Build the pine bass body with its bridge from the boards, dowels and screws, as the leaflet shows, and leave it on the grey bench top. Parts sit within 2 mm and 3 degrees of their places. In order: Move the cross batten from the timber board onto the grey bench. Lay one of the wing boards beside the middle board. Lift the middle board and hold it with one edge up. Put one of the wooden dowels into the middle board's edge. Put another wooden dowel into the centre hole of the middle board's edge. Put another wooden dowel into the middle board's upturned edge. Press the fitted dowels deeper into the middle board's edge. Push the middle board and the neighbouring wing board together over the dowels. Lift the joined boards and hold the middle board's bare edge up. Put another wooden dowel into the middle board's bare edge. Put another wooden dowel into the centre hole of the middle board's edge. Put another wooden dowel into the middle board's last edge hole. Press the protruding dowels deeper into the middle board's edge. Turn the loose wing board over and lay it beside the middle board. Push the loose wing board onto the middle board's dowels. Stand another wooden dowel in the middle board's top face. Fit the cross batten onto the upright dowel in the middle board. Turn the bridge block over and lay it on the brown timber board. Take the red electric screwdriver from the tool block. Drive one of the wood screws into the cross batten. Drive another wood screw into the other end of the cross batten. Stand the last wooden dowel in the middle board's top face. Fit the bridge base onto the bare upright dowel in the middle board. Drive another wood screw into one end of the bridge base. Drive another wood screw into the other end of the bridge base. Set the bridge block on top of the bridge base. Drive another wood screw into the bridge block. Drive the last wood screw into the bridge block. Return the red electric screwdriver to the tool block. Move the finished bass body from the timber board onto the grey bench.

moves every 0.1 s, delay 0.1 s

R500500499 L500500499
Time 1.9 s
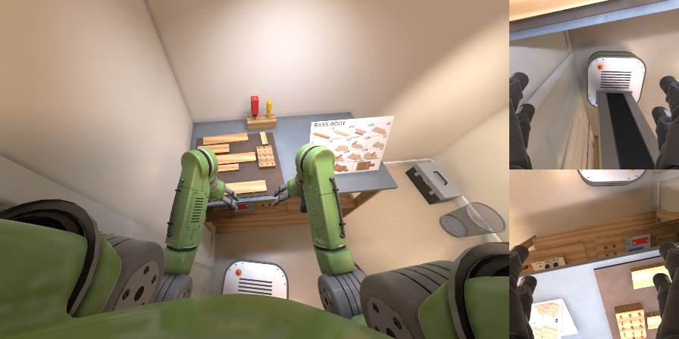C556 R536649315500600500400500509126t518426647i518574647m482574647r482426647e548614244 L462654315500600500600500491126t518574647i518426647m482426647r482574647e449614243

B502496506
B509485521
B517471539
B523461552
B526457557
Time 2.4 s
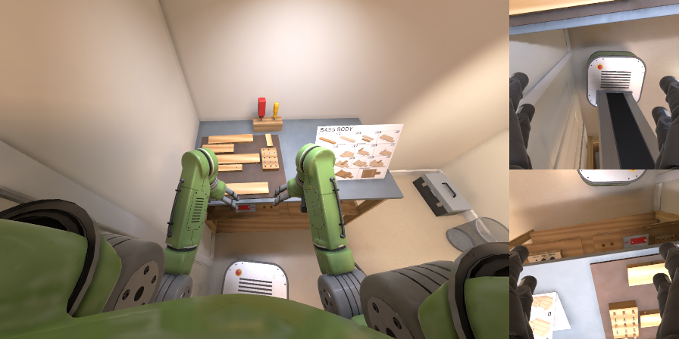C556 R538648315501600501400501509126t518426647i518574647m482574647r482426647e550614244 L464654316501600500600499491126t518574647i518426647m482426647r482574647e451614245

B524460553
B518469541
B510483523
hold
hold
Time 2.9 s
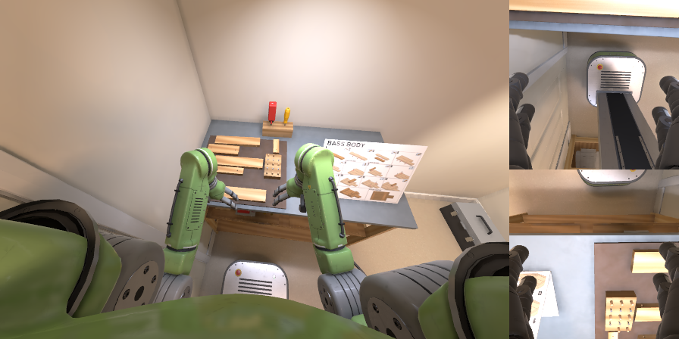C556 R534649314499600500400499509126t518426647i518574647m482574647r482426647e544614242 L459654315499600500600501491126t518574647i518426647m482426647r482574647e445614241

hold
hold
R507501502
hold
hold
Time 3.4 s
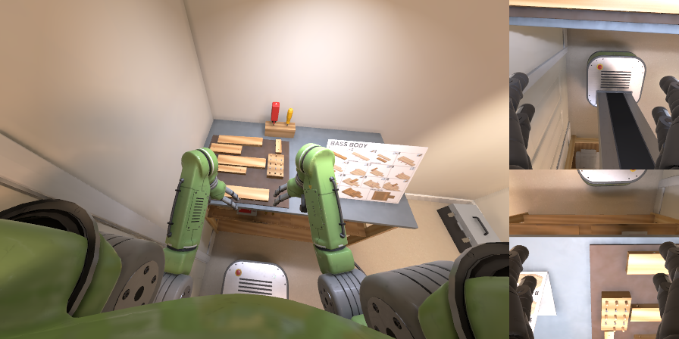C556 R536648315500600500400500509126t518426647i518574647m482574647r482426647e549614245 L462654316500600500600500491126t518574647i518426647m482426647r482574647e450614244

hold
hold
R499498499501499499500 L495499499501500501500
R510498506503492494500e500499500 L487498508505503505500e501507503
R523498516506484489500 L479497520509506511500
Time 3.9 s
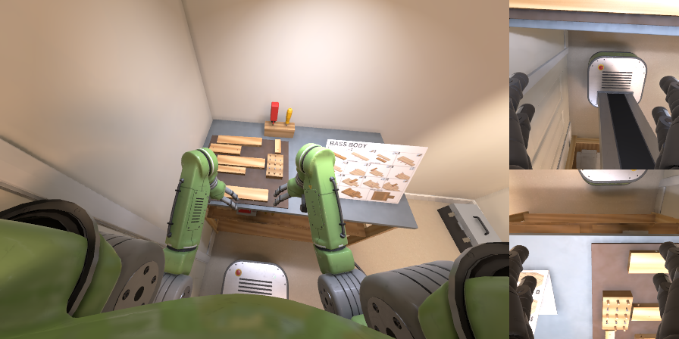C556 R537648316501600501400501507126t518426647i518574647m482574647r482426647e549614244 L461654316499600501600502490126t518574647i518426647m482426647r482574647e450614243

R531495526509478484500 L472494531512508516500
R534491536511474480500 L468489540515510519500
R534485546513470475500 L466482549519511521500
R533478554514467472500 L467475557521512523500
R527471559514468470500 L472469560521512522500
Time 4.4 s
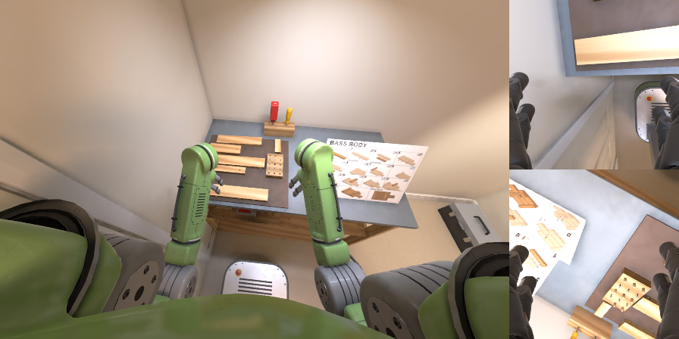C556 R554643335529592526414537466126t518426647i518574647m482574647r482426647e547616248 L443647337470591529591536479126t518574647i518426647m482426647r482574647e450619248

R521467560513470470500 L479465561521512521500
R514465560512471470500 L487462560521512520500
R508464558511473470500 L493461558520512519500
R502464555510475471500 L498461556518512517500
R498464551508476471500 L502462553517511515500
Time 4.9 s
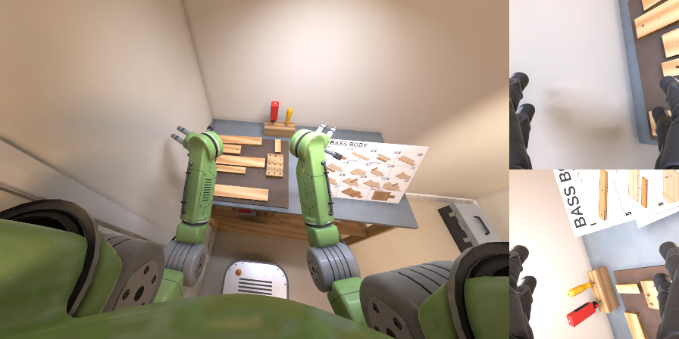C556 R563625368548561563472578445126t518426647i518574647m482574647r482426647e546619259 L434627370452560564566573481126t518574647i518426647m482426647r482574647e452623260

R493467547506478472500 L506465549516511514500
R490470544505480473500 L509468546514511513500
R488473541505482475500 L510471542512510511500
R488474538505484475500 L511472539511509510500
R492473534504487473500 L508471536511508512500
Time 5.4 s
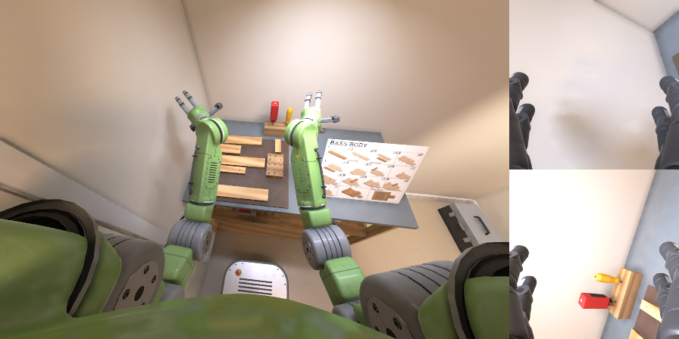C556 R559608393544532584532582452126t518426647i518574647m482574647r482426647e544619269 L438610396455532583544589490126t518574647i518426647m482426647r482574647e455623274

R496470529504489470500 L504468532511507515500
R500464523504493464500 L499462526511504520500
R504459518503497458500 L496456521511502526500
R503456513503500453500 L497454516511500532500
R501458509502501454500 L499456511509499532500
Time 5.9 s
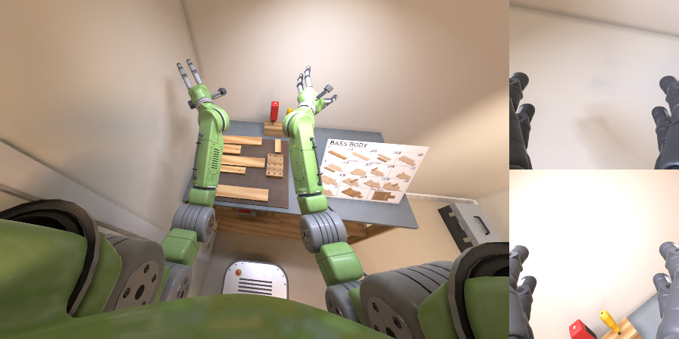C556 R558588407543499590581545462126t518426647i518574647m482574647r482426647e543616278 L438589412456499590508600505126t518574647i518426647m482426647r482574647e456621285

R500474504501501470500 L501472505506499521500
R500490500 L500489500
R500498498501500498500
hold
hold
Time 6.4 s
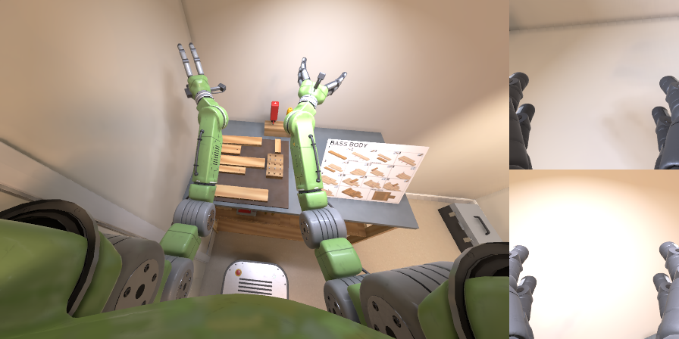C556 R558579409541483590591514461126t518426647i518574647m482574647r482426647e543616280 L438579414457482588483598512126t518574647i518426647m482426647r482574647e456621288

hold
hold
R501499498 L501499499
R502499497
hold
hold
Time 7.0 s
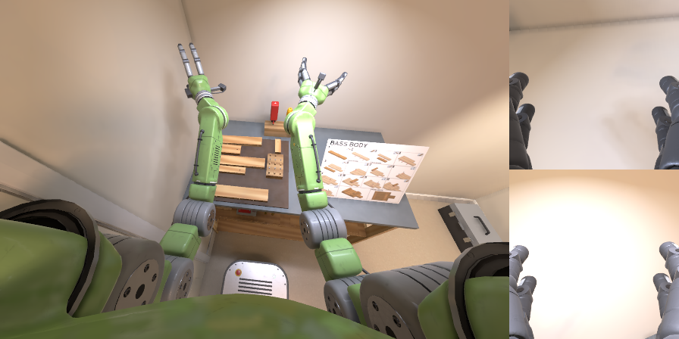C556 R558579409541483590591514461126t518426647i518574647m482574647r482426647e543616280 L438579414457482588483598512126t518574647i518426647m482426647r482574647e456621288

L500499498
R500499499
R499491500500502489500 L502491500501499508500
R498478502499505470500 L507476502503498521500
R496470501498507457500 L511467501504498530500
R493469498498508454500 L512467498505497532500
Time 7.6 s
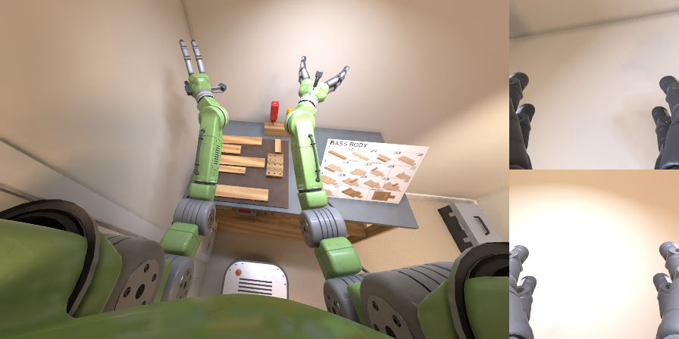C556 R558574409540475588591496458126t518426647i518574647m482574647r482426647e543615282 L439575415459475587470594513126t518574647i518426647m482426647r482574647e456620289

R490470493498510454500 L512470494504496532500
R488472490499512454500 L512471492504494532500
R486474489499514453500 L514474491504493533500
R484477491499516452500 L516479492503493533500
R483483493499516453500 L517483494502493533500
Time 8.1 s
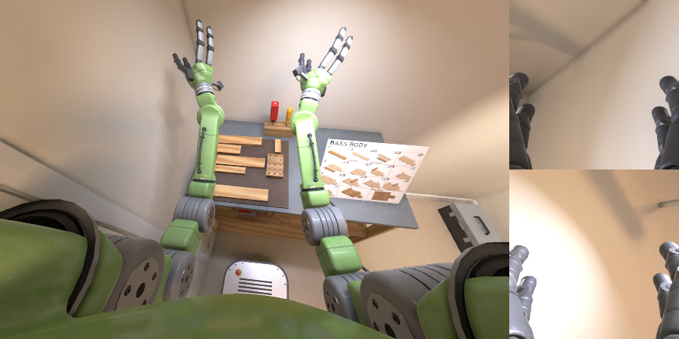C556 R552559407524449583545430444126t518426647i518574647m482574647r482426647e544616282 L446558413474449582420559512126t518574647i518426647m482426647r482574647e455621291

R482489495499516456500 L518488497501493531500
R483495498498515459500 L517495500499494527500
R486500501496514463500 L515500502497496523500
R488509505493513466500 L512509506493497520500
R489517509489511468500 L510519511489498517500
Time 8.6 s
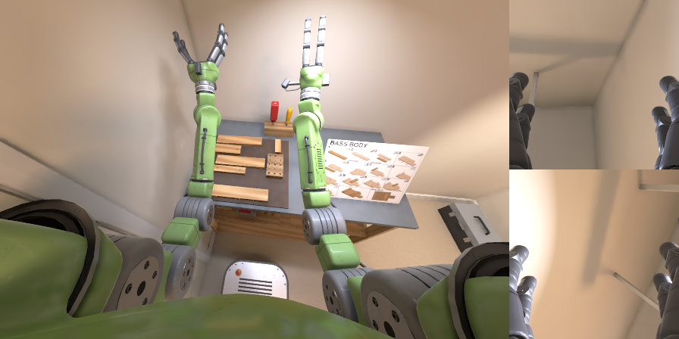C556 R542554405503442581465423446126t518426647i518574647m482574647r482426647e546620283 L456554412495441581401510501126t518574647i518426647m482426647r482574647e454624292

R491526512485510471500 L508526513485498515500
R494532513483508475500 L506532514482498513500
R496535513482507477500 L504535513481498512500
R498537511482506478500 L502537511481498510500
R500537508482505480500 L500531507484498507500
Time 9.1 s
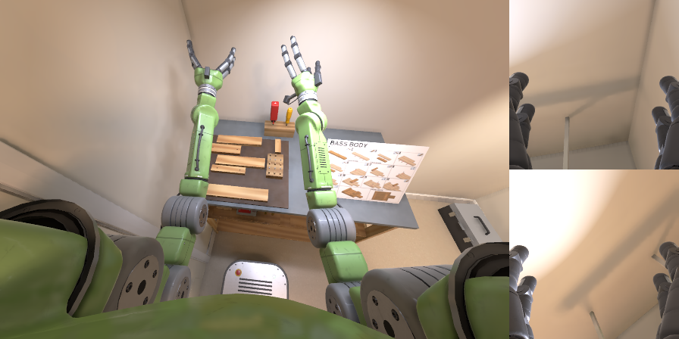C556 R538570413494466594422443474126t518426647i518574647m482574647r482426647e547609279 L460570421505466594402483499126t518574647i518426647m482426647r482574647e453608287

R501536507483504482500 L499517502491499503500
R502522503488503489500 L499505500
R501507500 L500500499499500500500
hold
L500499498
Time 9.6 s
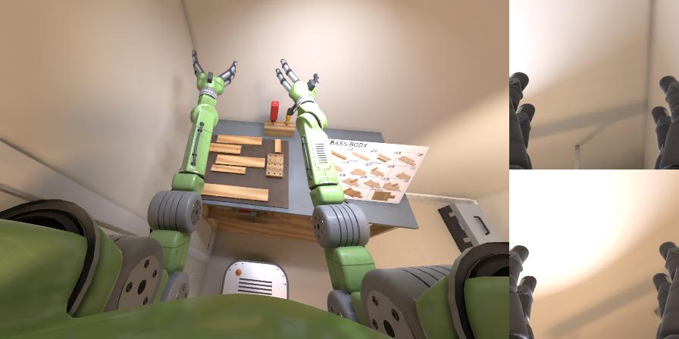C556 R538585417494490599408461491126t518426647i518574647m482574647r482426647e547599277 L460579423505480598403476500126t518574647i518426647m482426647r482574647e452597284

hold
hold
hold
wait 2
R499509498495500498500e500505502 L510505498497504501500
R499521499490500495500e500508502 L520513498493509503500
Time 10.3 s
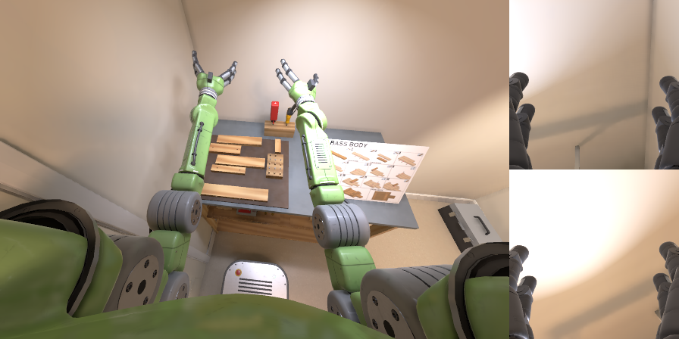C556 R538584417494490599408461491126t518426647i518574647m482574647r482426647e547599277 L460579423505481598403476500126t518574647i518426647m482426647r482574647e452596284

R499530498486500493500e500508502 L526521497490512505500
R499535496483499492500e500505502 L527527496487513507500
R498543493479497490500 L527537493483513510500
R497546489477495488500 L524545490481513513500
R496548483476494488500 L516552486478511516500
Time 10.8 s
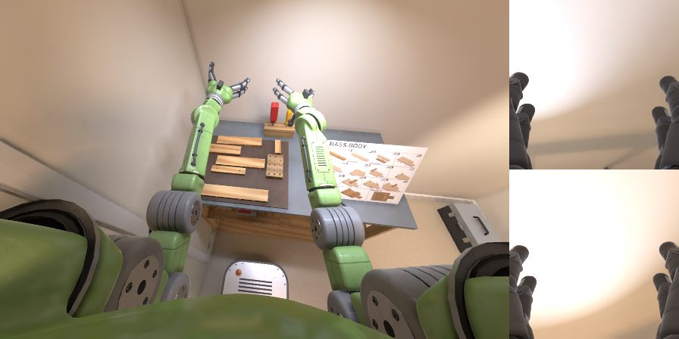C556 R537604416493518598404473498126t518426647i518574647m482574647r482426647e546604277 L473594422525502597408469525126t518574647i518426647m482426647r482574647e453596284

R495545479477493488500e500507503 L508552483477509517500
R494543475477490488500 L500552478475506516500
R494540472477489488500 L494551475474504514500
R495535469477488488500e500498504 L490546472475503513500
R496535466477486488500 L489544468475501511500
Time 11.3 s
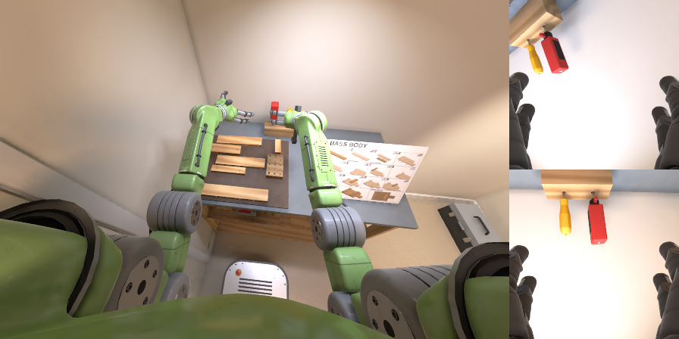C556 R534628404489558580401494490126t518426647i518574647m482574647r482426647e547603277 L477622412531550581424463553126t518574647i518426647m482426647r482574647e453596284

R497531464478484488500e500500504 L490539464474500508500
R498527462479483488500 L492534461474500506500
R500523460480482489500 L494528459475501505500
R502521459480481489500 L495524457476501504500
R505517459480479489500e500502505 L495519457476501504500
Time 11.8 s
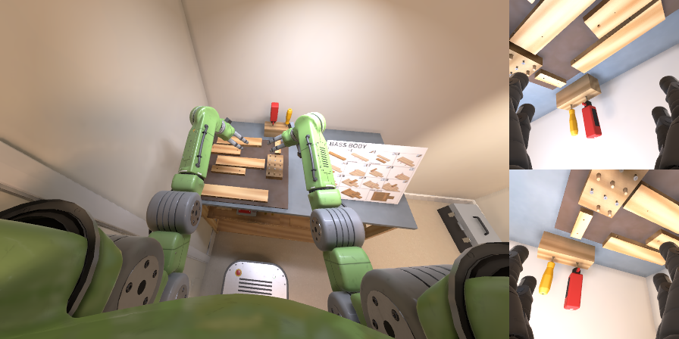C556 R533647384486587548408507462126t518426647i518574647m482574647r482426647e547604277 L472645392523584550429480567126t518574647i518426647m482426647r482574647e453596284

R507514460481479489500 L493515457477502504500
R509510463483479490500 L489512461480502506500
R510506467485480491500e500499504 L485509465482501508500
R510504472487482492500 L483506471485501509500
R510502477489485494500 L482503477488501509500
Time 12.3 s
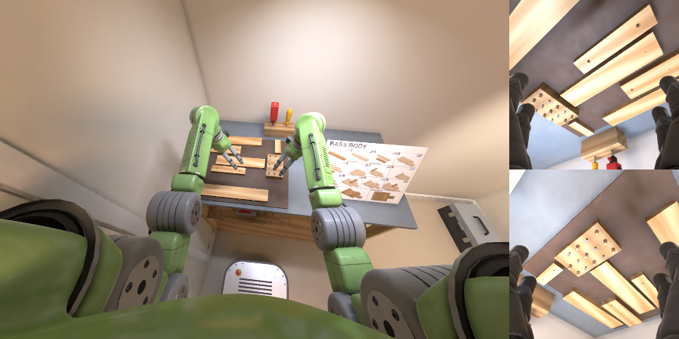C556 R537654363493599515431506428126t518426647i518574647m482574647r482426647e547604277 L466653370514598515430499572126t518574647i518426647m482426647r482574647e453596284

R509501482491488495500 L483501482491500509500
R507500487494491496500 L486500487494500508500
R504500493496495498500e500502504 L493500493497500504500
hold
R500499499 L500499499499500500500
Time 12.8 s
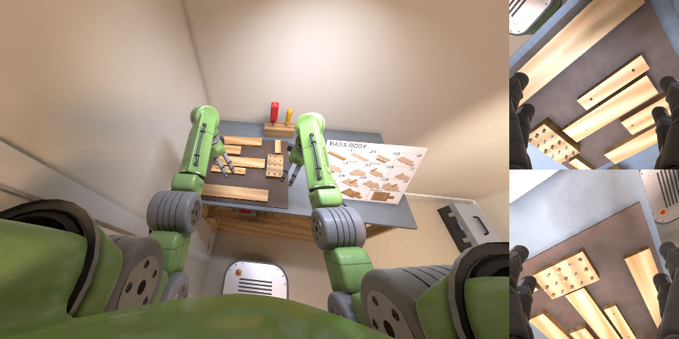C556 R542655354500600501447500415126t518426647i518574647m482574647r482426647e547603277 L457654362500600501430500572126t518574647i518426647m482426647r482574647e453596284

hold
hold
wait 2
L501500498
hold
L500500499
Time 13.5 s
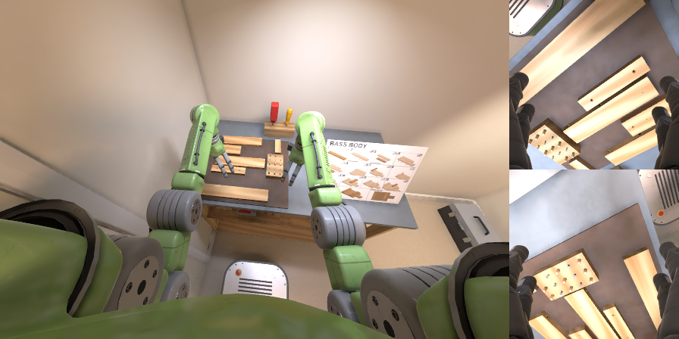C556 R542654354500600500447500415126t518426647i518574647m482574647r482426647e547603278 L457654362500600500430500572126t518574647i518426647m482426647r482574647e453596285

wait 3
Lt500502499i500498499m500498499r500502499
Lt500509496i500491496m500491496r500509496
Lt500518488i500481489m500481489r500519489
Lt500523484i500476485m500476485r500524485
Lt500520485i500480486m500480486r500520486
Lt500511491
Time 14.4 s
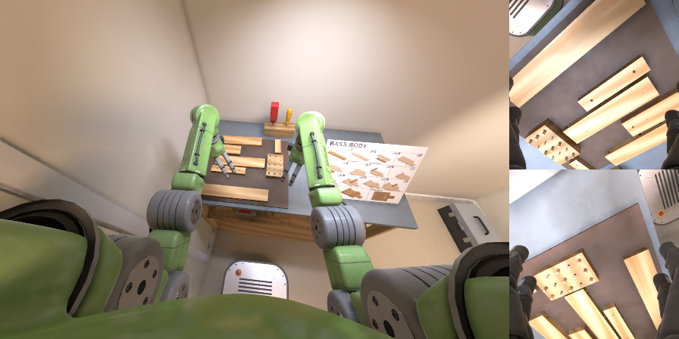C556 R542654354500600500447500415126t518426647i518574647m482574647r482426647e547603278 L457654362500600500430500572126t518591636i518410638m482410638r482590638e453596285

Lt500503496
Li500498498m500498498r500502498
hold
Rt500498499i500502499m500502499r500498499
Rt500491495i500509495m500509495r500491495
Rt500482488i500519489m500519489r500481489
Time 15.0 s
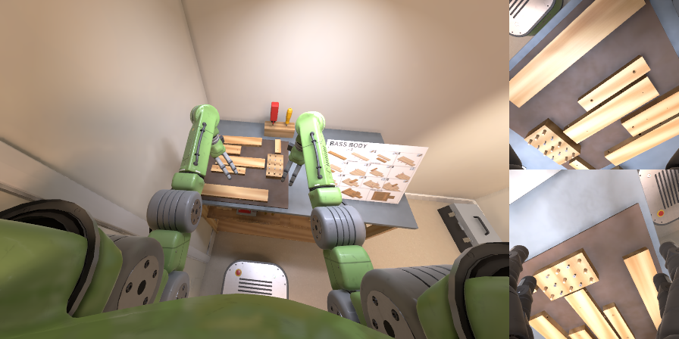C556 R542654354500600500447500415126t518426646i518574647m482574647r482426647e547603278 L457654362500600500431500572126t518601627i518398629m482398629r482602629e453596285

Rt500477484i500524485m500524485r500476485
Rt500481485i500521486m500521486r500479486
Rt500490491i500512491m500512491
hold
hold
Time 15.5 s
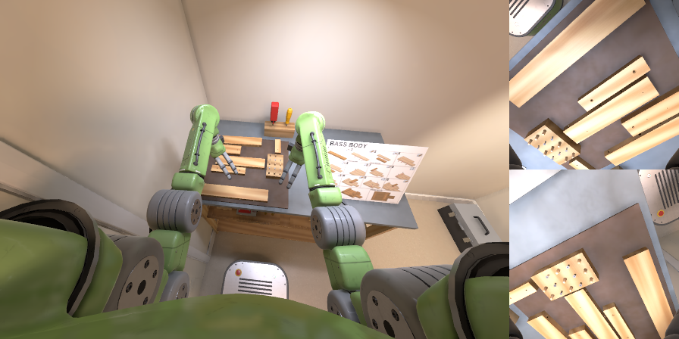C556 R542654354500600500447500415126t518399628i518601630m482601630r482399630e547603278 L457654362500600500431500572126t518601627i518398629m482398629r482602629e453596285

hold
B503500500
B512502498
B524506497
B534509496
B541510495
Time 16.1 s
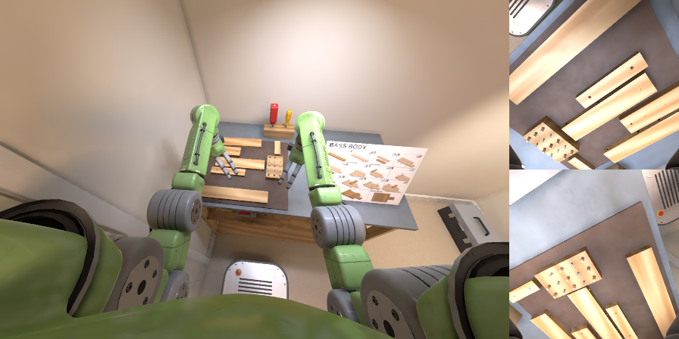C556 R541654356500600501447500415126t518399627i518602629m482602629r482398629e546603281 L457653363500600500430500572126t518601627i518398629m482398629r482602629e452596288

B543510495
B539509496
B531507496
B520505497
B508502499
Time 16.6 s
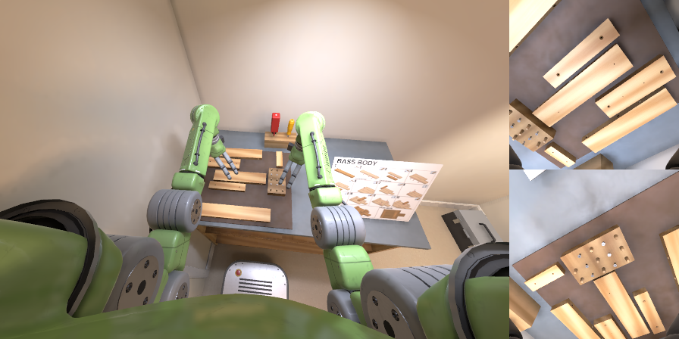C557 R542655353500600499447499415126t518399627i518602629m482602629r482398629e547602274 L458655360500600499431501572126t518601627i518398629m482398629r482602629e453596281

hold
hold
hold
hold
hold
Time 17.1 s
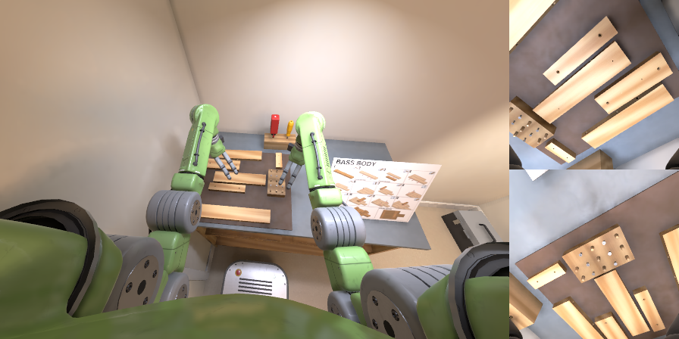C556 R541654355500600500447500415126t518399627i518602629m482602629r482398629e546603279 L457653362500600500430500572126t518601627i518398629m482398629r482602629e452596286

hold
hold
hold
hold
L499508495500507500500t500497503i500504503m500504503r500496503
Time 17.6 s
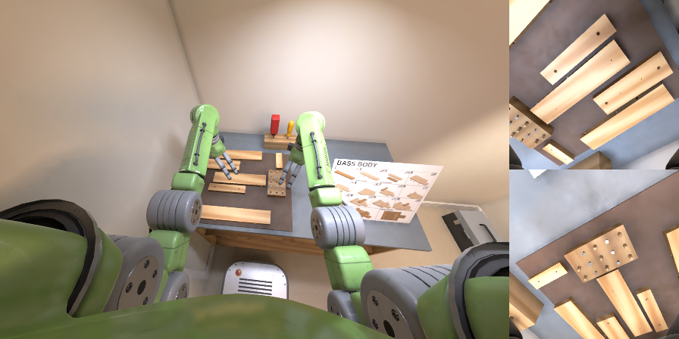C556 R542654354500600500447500415126t518399627i518602629m482602629r482398629e547603277 L457654361500600500431500572126t518601627i518398629m482398629r482602629e453596284

L498519493500515500500t500491507i500510506m500510506r500490506
L496529490500523500500t500488509i500513508m500513508r500487508
L495535486500528500500t500488509i500512508m500512508r500488508
L494538483501530500500t500489509i500511508m500511508r500489508
L495538483501530500500t500491507i500512508m500512508r500488508
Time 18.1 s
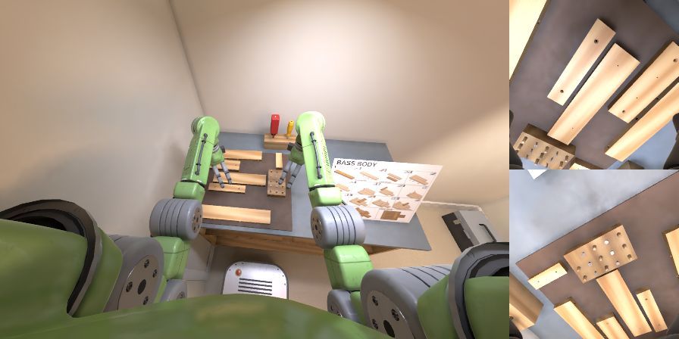C556 R542654354500600500447500415126t518399627i518602629m482602629r482398629e547603278 L456665357500600499456501590126t518589636i518410636m482410636r482590636e452603280

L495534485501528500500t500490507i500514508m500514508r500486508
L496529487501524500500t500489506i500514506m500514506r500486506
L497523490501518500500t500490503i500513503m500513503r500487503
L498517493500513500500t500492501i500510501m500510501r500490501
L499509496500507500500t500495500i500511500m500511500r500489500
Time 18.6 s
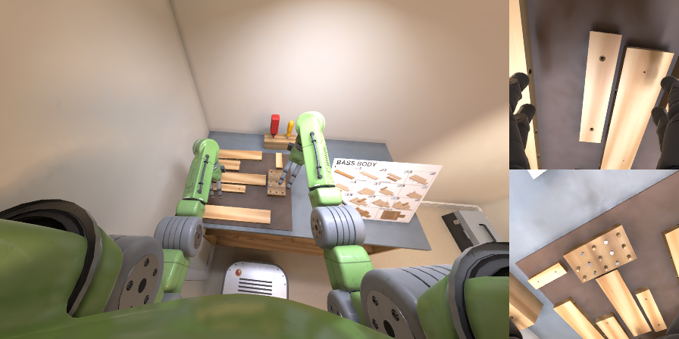C556 R542654354500600500447500415126t518399627i518602629m482602629r482398629e547603278 L453683351500600500502500600126t518573647i518429647m482429647r482571647e451613274

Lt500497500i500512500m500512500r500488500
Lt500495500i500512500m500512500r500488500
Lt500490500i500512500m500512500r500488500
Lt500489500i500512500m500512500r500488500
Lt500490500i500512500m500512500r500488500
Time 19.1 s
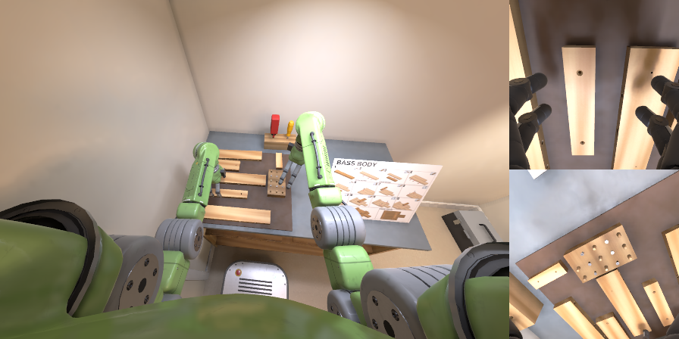C556 R542654354500600500447500415126t518399627i518602629m482602629r482398629e547603278 L453685350500600500508500600101t518563647i518447647m482447647r482553647e451614273

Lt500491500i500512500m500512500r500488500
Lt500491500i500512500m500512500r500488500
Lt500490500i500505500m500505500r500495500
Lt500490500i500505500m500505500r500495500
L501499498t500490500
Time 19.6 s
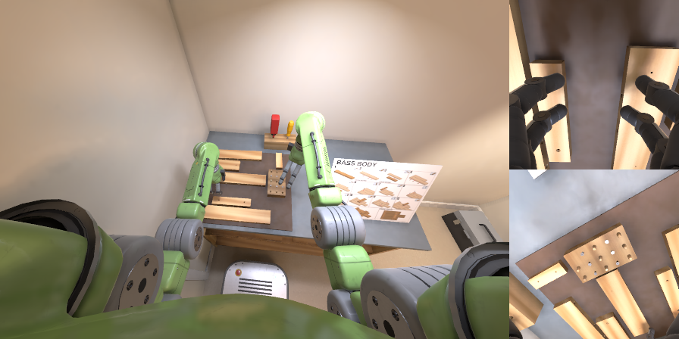C556 R542654354500600500447500415126t518399627i518602629m482602629r482398629e547603278 L453685350500600500508500600068t518547647i518463647m482463647r482537647e451614273

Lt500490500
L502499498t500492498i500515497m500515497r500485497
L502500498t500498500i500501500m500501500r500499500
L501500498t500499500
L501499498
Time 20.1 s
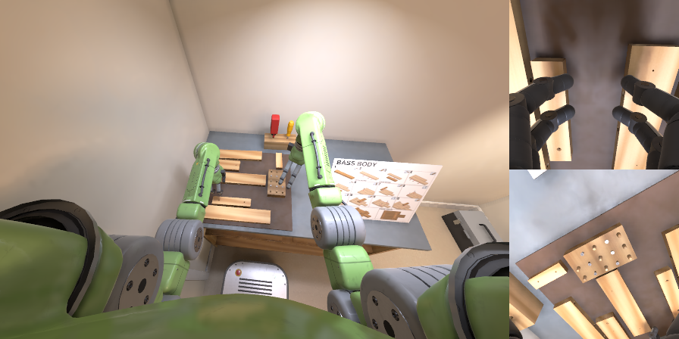C556 R542654354500600500447500415126t518399627i518602629m482602629r482398629e547603278 L454685349500600500508500600045t518534646i518473645m482473645r482527645e451614273

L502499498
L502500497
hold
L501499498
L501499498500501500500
